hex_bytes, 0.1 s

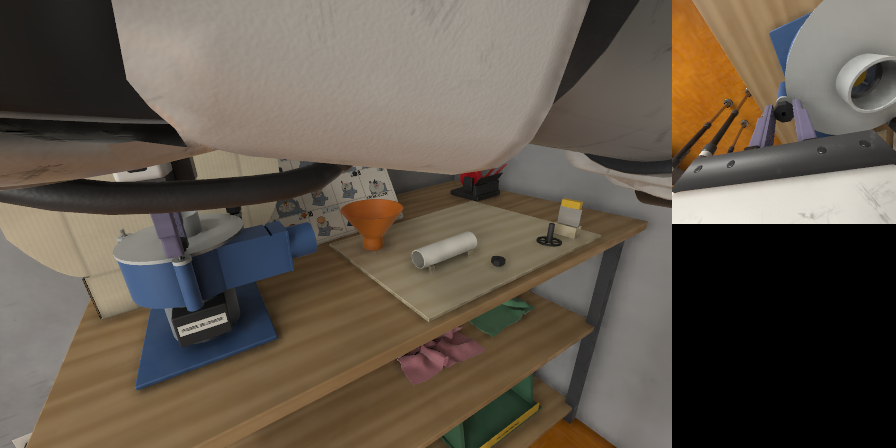R -224 150 365, 1 100 0, -29 1 96, 25. Base. Camera 362, -3 36 93, 100 9 0

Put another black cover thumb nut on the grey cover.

802800817800800800FFF800800800
